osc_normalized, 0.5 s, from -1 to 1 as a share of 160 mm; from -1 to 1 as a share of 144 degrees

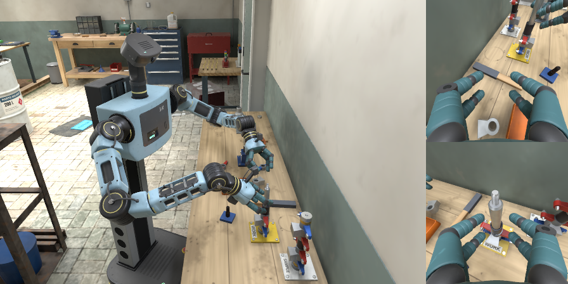R 619 -136 154, 55 53 -64, 70 -71 0, 39, tips 19 -28 131, 19 28 131, -19 28 131, -19 -29 131. L 558 100 129, 56 -56 -61, -71 -71 0, 43, tips 19 29 131, 19 -30 131, -19 -30 131, -19 30 131. Base. Camera 796 -925 800, -36 81 -46, 91 41 -1

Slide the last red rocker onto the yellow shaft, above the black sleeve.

[-0.076, -0.079, 0.028, 0.001, 0.001, 0.000, 0.29, 0.000, 0.000, 0.000, 0.000, 0.000, 0.000, 0.000, 0.000, 0.000, 0.000, 0.000, 0.000, -0.001, -0.002, 0.001, 0.000, 0.000, 0.000, 0.23, 0.000, 0.000, 0.000, 0.000, 0.000, 0.000, 0.000, 0.000, 0.000, 0.000, 0.000, 0.000, 0.000, 0.000, 0.000]
